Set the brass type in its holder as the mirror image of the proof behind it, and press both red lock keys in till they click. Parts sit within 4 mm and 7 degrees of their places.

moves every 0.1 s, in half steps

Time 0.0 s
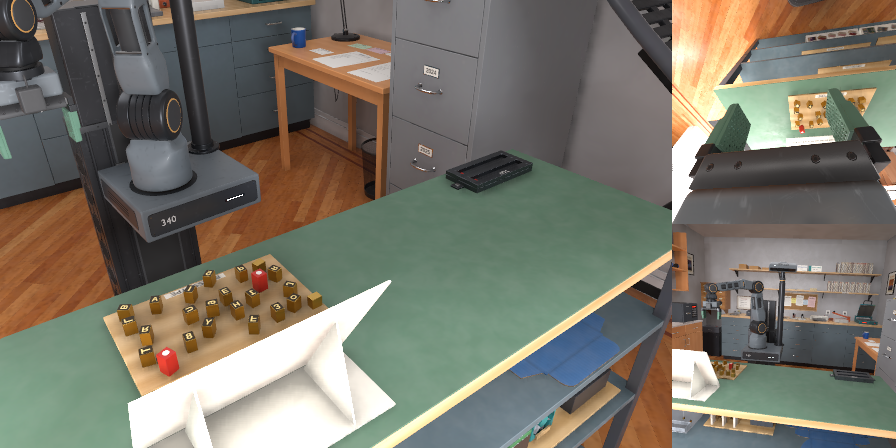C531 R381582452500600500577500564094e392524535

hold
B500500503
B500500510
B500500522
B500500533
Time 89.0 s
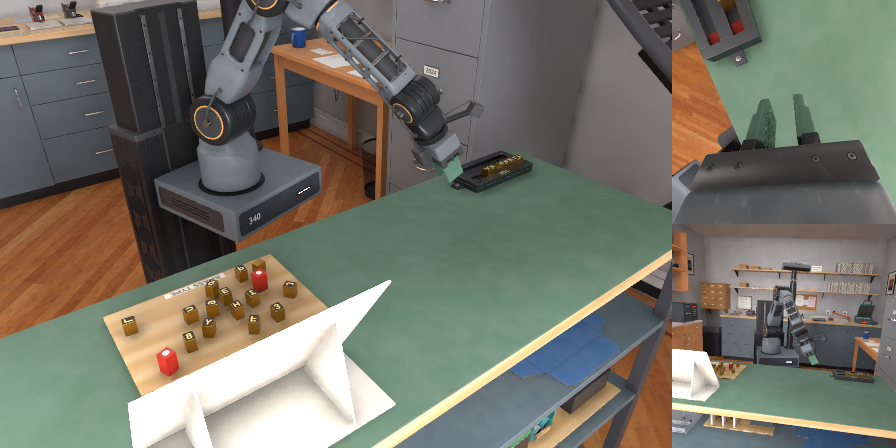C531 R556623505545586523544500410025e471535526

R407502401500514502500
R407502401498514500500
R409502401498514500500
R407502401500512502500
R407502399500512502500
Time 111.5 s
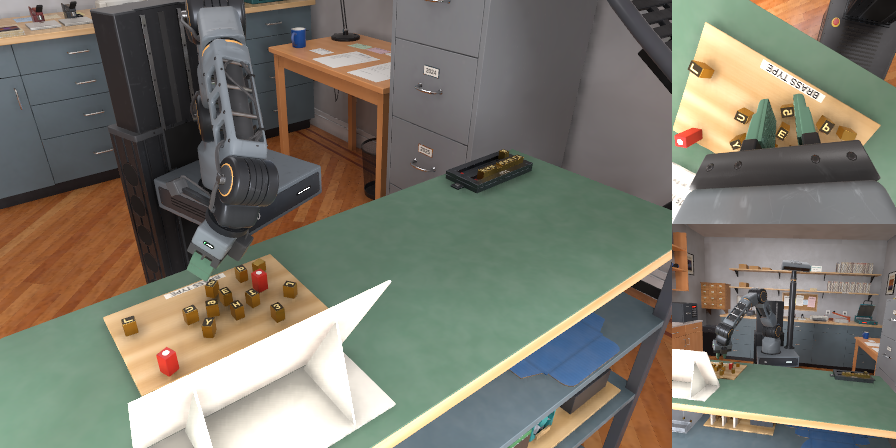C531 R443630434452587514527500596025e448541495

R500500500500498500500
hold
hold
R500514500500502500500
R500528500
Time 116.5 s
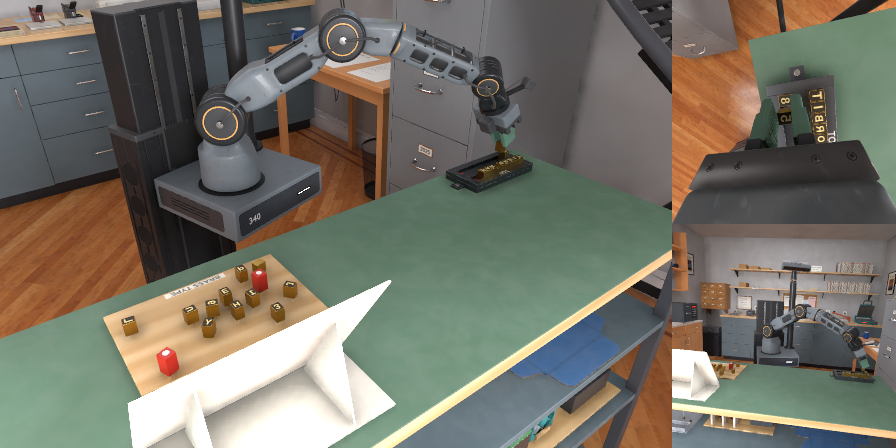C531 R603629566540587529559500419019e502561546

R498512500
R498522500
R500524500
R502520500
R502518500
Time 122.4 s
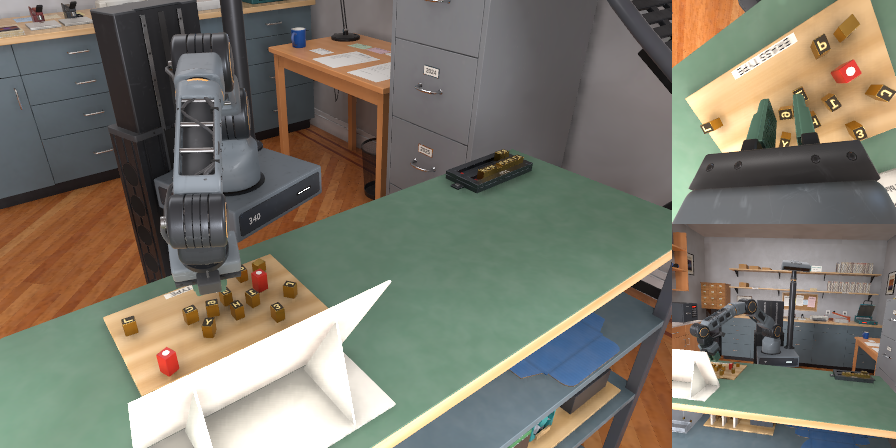C531 R448631424485586548596500529024e444558478

R498522498
R500524498
R500522500
R500514502
R500508500
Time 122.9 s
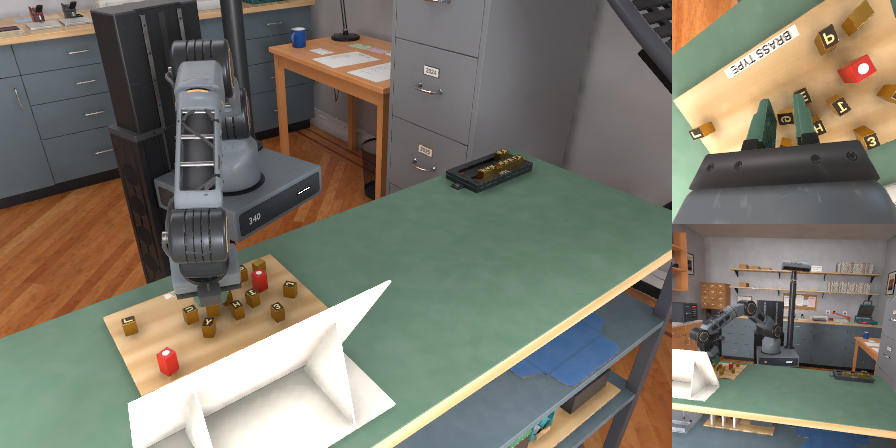C531 R448636424485586548596500529024e444560477

R500506500500500500476
hold
hold
hold
hold
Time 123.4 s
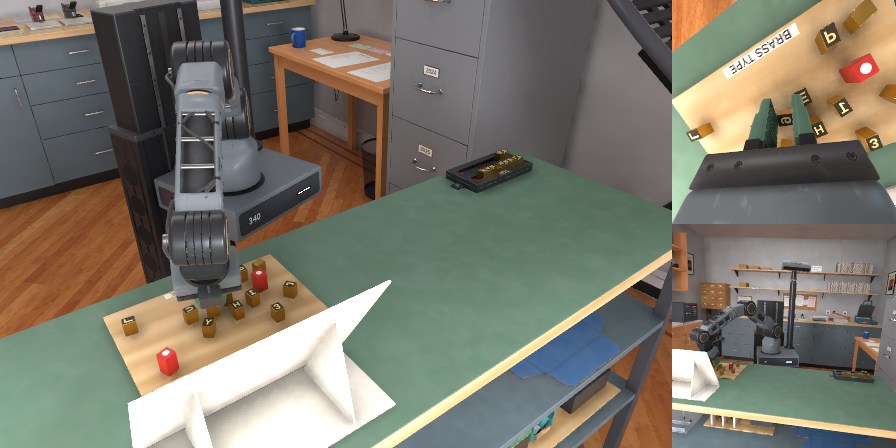C531 R448637424485586548596500529019e444560477

hold
R500494500
R500472500
R507446505500502500500
R533434529500508500500
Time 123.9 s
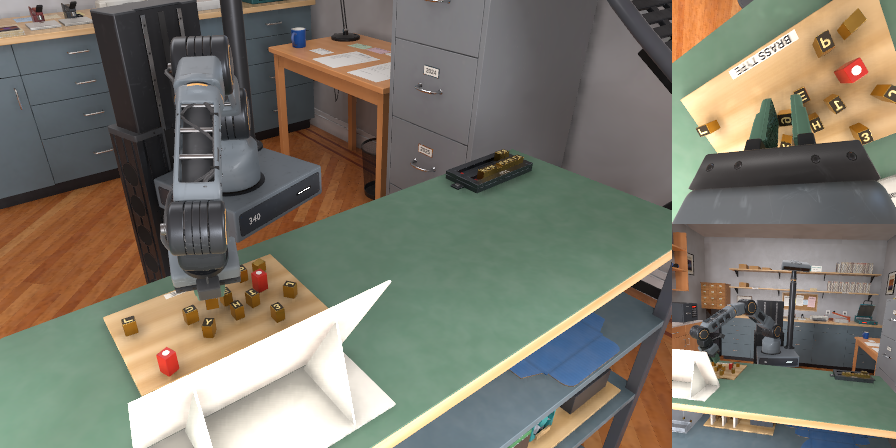C531 R448631424486586548596500528019e444558478

R564440557500514500500
R587462579500520500500
R598486588500522500500
R602496590502524498500
R602498592502524498500
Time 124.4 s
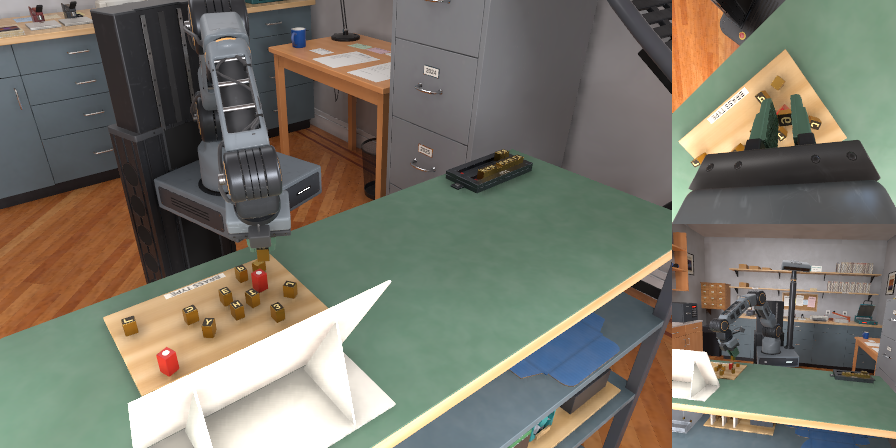C531 R470622445494587549599500511019e450543493

R600500592500524500500
R600500592500524500500
R602498592502524500500
R602498592502524498500
R602500590500524498500
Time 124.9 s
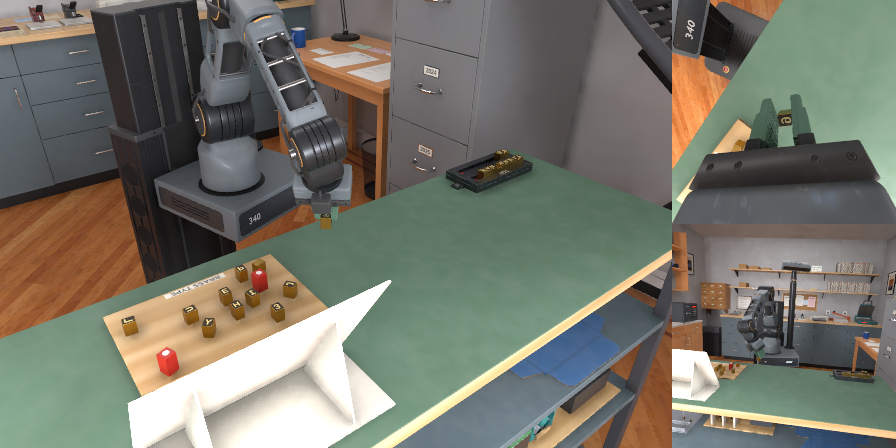C531 R497622470505587550599500490019e456536507

R602500590500524500500
R604500591500524500500
R602500590500524498500
R602500590502524498500
R602500590502524498500
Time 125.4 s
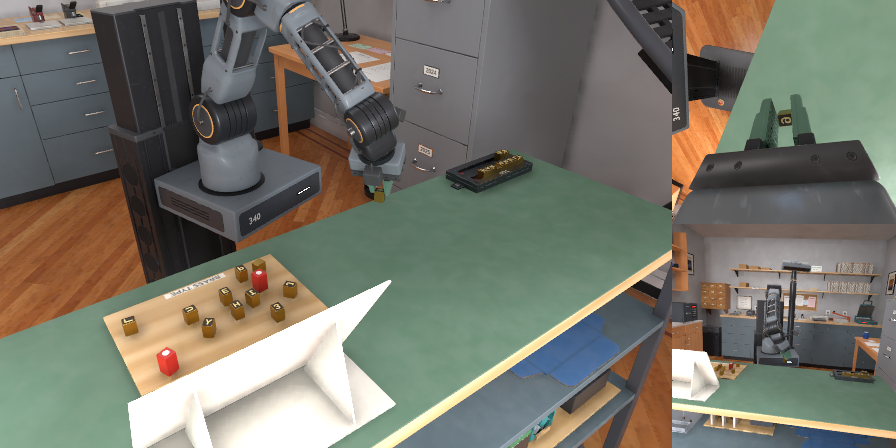C531 R524622495515587547595500468019e463533518

R602500590500524500500
R602500590500524500500
R602500590500524498500
R604500589500524498500
R604498589500524498500
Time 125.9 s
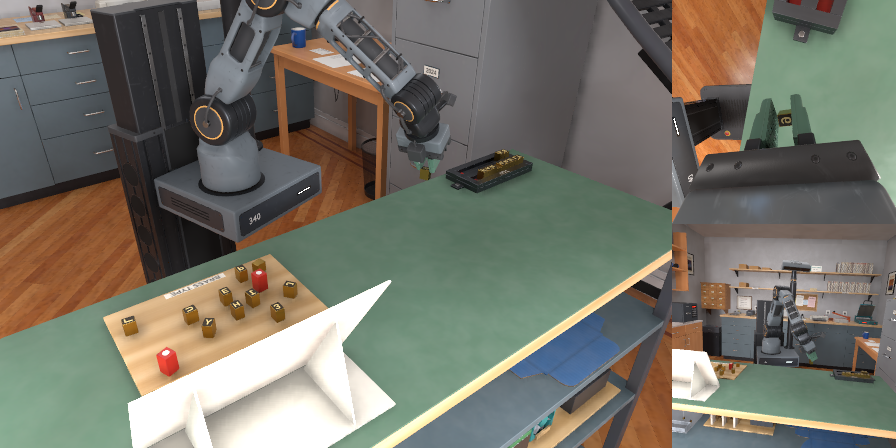C531 R551622520525587543586500449019e472535526

R604500589500524498500
R602500590500524498500
R602500590502524498500
R602500590502524498500
R602500590500524500500
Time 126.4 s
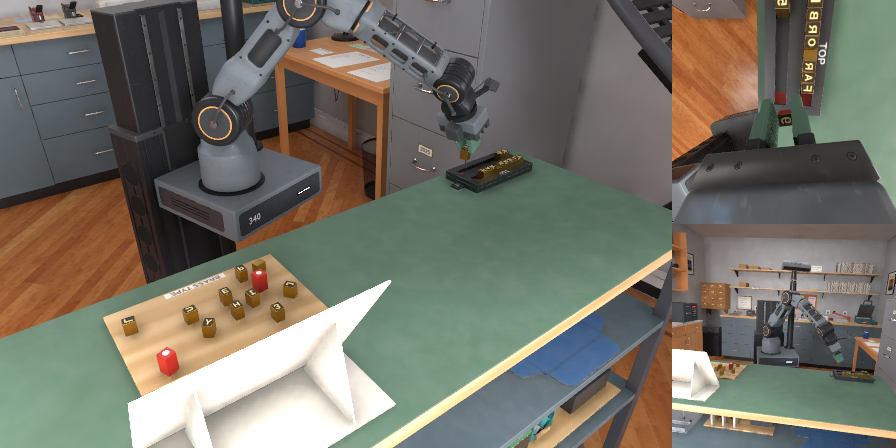C531 R578622544534587536573500431019e485542536

R602506590500524500500
R596514584500522498500
R573526563500516498500
R546532539500512498500
R522522518
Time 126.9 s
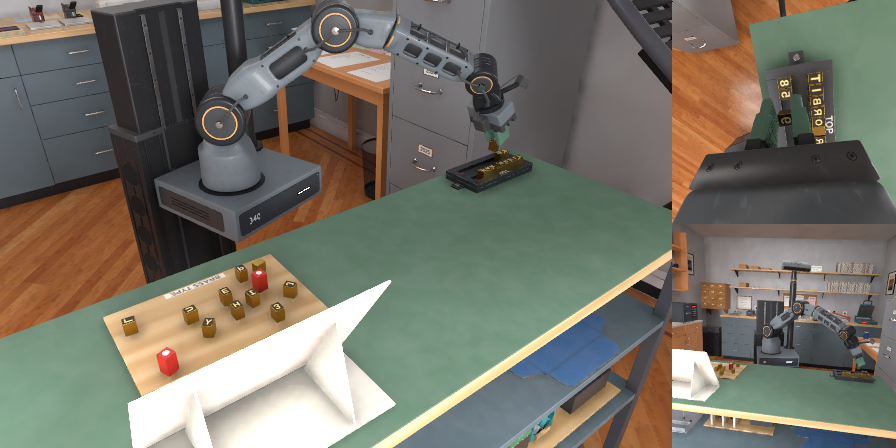C531 R598627563539587530560500420019e499557545

R507508505
hold
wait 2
R500500500
R502506500
R502518500
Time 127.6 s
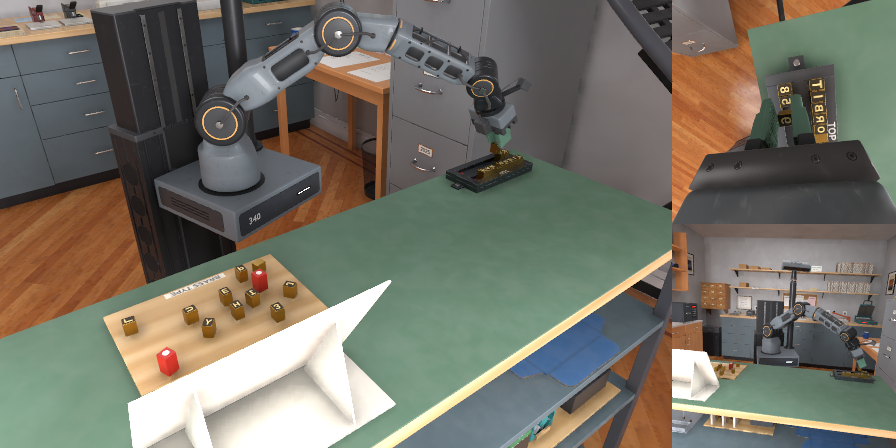C531 R599629564540587529559500419019e500558545

R502524500
R502524502
R502520502
R500516502
R500512500
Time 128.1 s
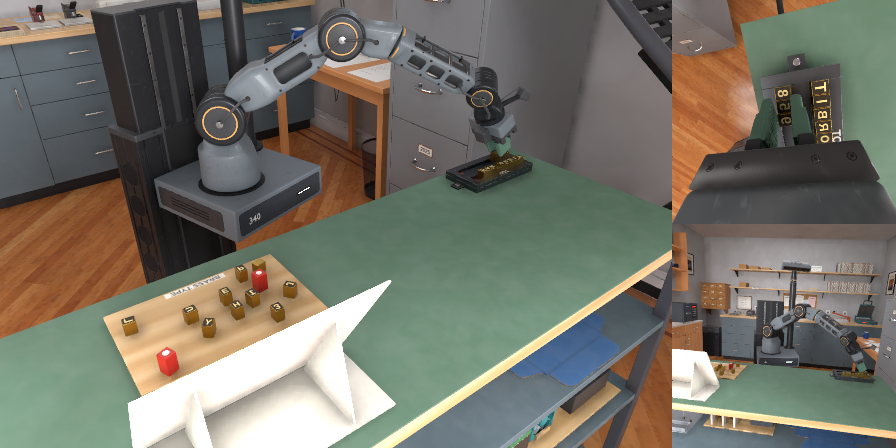C531 R600635565540587529559500419019e501561545

R500506500
R500502500
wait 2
R500502500500498500510
R500502500500498500506
hold
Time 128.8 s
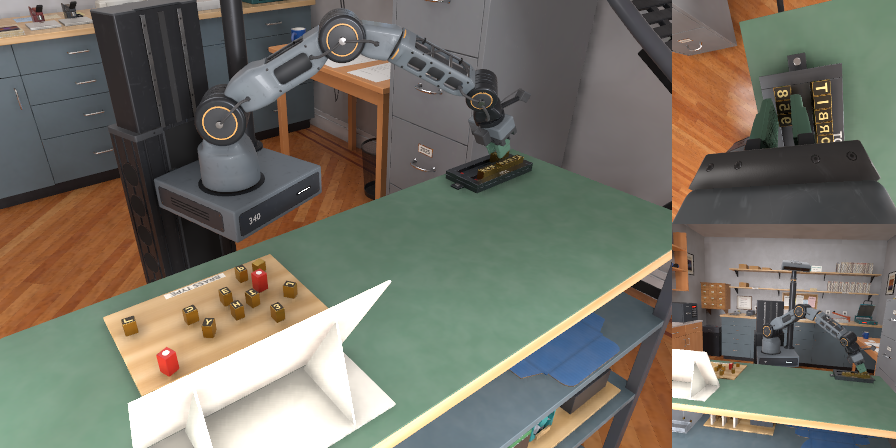C531 R600635565540587530560500420019e502561545

hold
hold
hold
R498484498
R498458498
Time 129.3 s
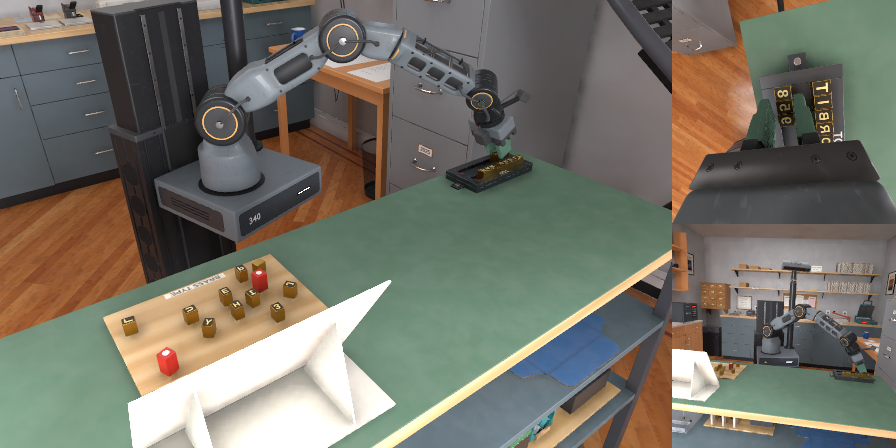C531 R600635565540587530560500420025e501561545

R478442480500486500500
R445446452500462500500
R416462427502446500500
R402482416502436500500
R396496413500432500500
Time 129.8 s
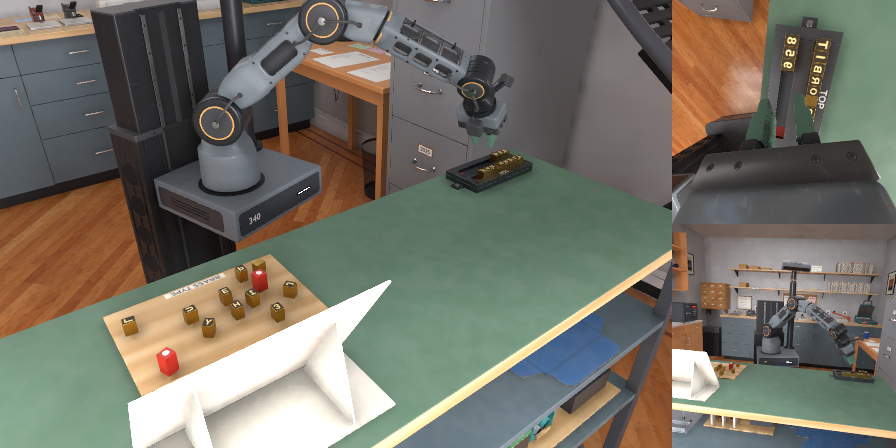C531 R584624550527586542584499446025e492549536

R396500413500432502500
R394500411500432502500
R396502409500432502500
R395502407500432502500
R395502407500432502500
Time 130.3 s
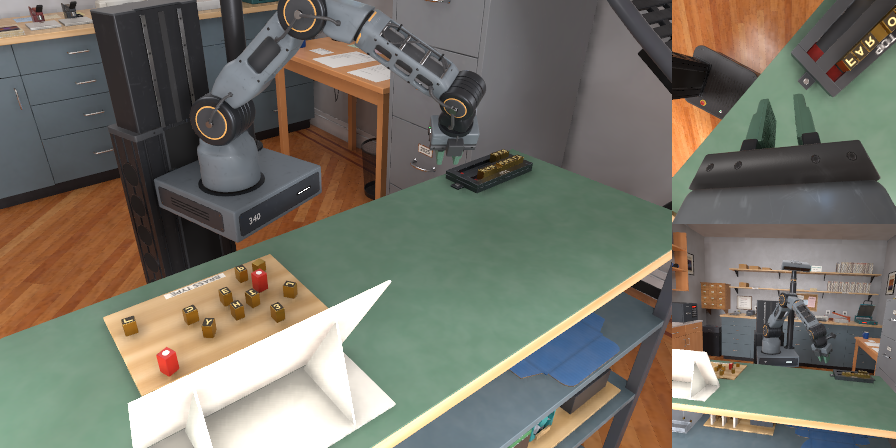C531 R557624526498587550600499506025e485545525

R393500407500434502500
R395500405500434500500
R395500403500432500500
R397500402498432502500
R399500402498432502500
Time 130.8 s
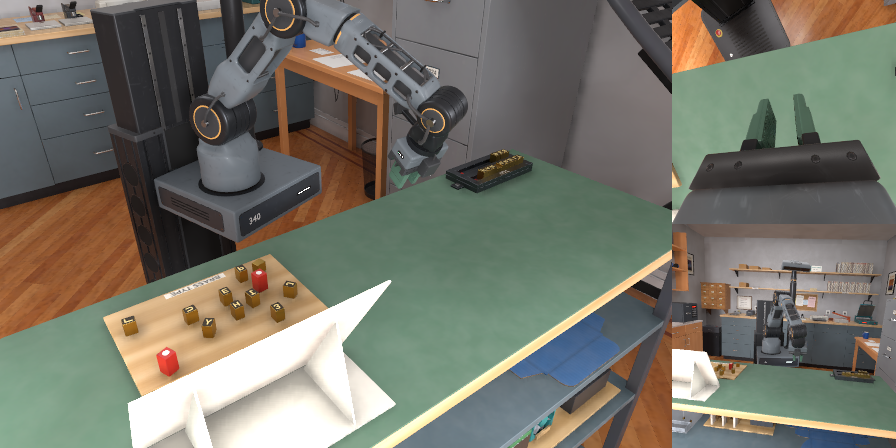C531 R529623499470587539578499562025e479542517

R399502400500432502500
R399502400500432502500
R399500398498432502500
R401500398498434500500
R403500398498432500500
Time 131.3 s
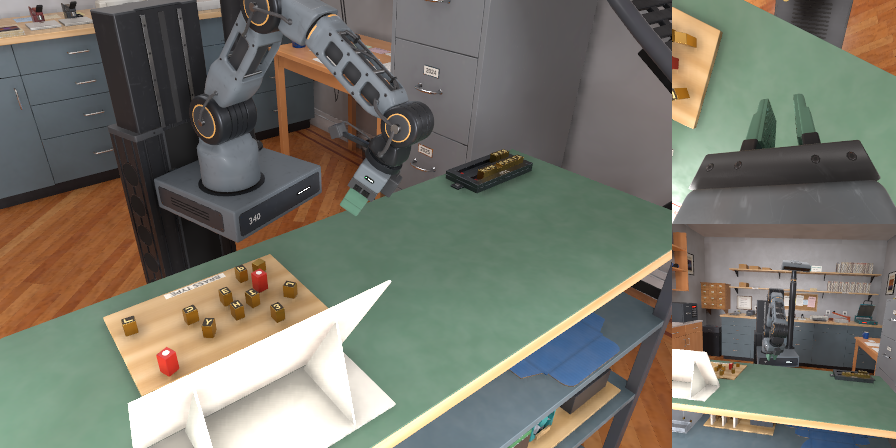C531 R503624472453587514528499596025e470539512

R405500398498432502500
R405500398498432502500
R404500396500432500500
R407500397500432500500
R411504399498432500500
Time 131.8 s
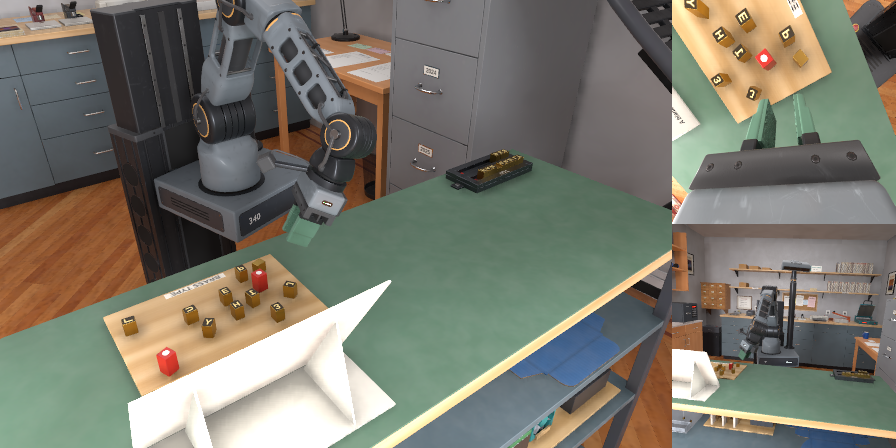C531 R481624447452587487473499596025e459535509

R413508401498432500500
R425520418498444500500
R448532443498462500500
R473532469498478500500
R491518487498490500500
